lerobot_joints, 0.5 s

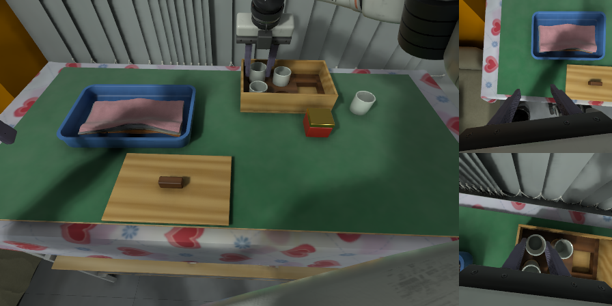R joints 99 15 -117 42 104 -69 40, 699 -224 70, 26 -7 -96, -25 -97 0, 48. L joints 87 63 -61 112 90 -107 44, 443 314 198, 19 -1 -98, -5 -100 0, 80. Torso joints 396. Base. Head -12 53. Camera 142 -16 457, 58 -13 -80, -22 -98 0
{"right_j1.pos": 98.9, "right_j2.pos": 14.9, "right_j3.pos": -116.8, "right_j4.pos": 41.6, "right_j5.pos": 104.3, "right_j6.pos": -68.8, "right_j7.pos": 39.9, "right_grip.pos": 38, "left_j1.pos": 86.7, "left_j2.pos": 63.4, "left_j3.pos": -60.7, "left_j4.pos": 111.8, "left_j5.pos": 90.5, "left_j6.pos": -107.3, "left_j7.pos": 43.8, "left_grip.pos": 62, "t1.pos": 396.1, "forward.pos": 0.0, "left.pos": 0.0, "turn_left.pos": 0.0, "pan.pos": -12.4, "tilt.pos": 53.3}

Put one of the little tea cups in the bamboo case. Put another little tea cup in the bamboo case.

{"right_j1.pos": 97.8, "right_j2.pos": 15.0, "right_j3.pos": -116.8, "right_j4.pos": 41.7, "right_j5.pos": 103.6, "right_j6.pos": -67.7, "right_j7.pos": 40.2, "right_grip.pos": 33, "left_j1.pos": 86.7, "left_j2.pos": 63.4, "left_j3.pos": -60.7, "left_j4.pos": 111.8, "left_j5.pos": 90.5, "left_j6.pos": -107.3, "left_j7.pos": 43.8, "left_grip.pos": 62, "t1.pos": 396.1, "forward.pos": 0.0, "left.pos": 0.0, "turn_left.pos": 0.0, "pan.pos": -12.4, "tilt.pos": 53.3}
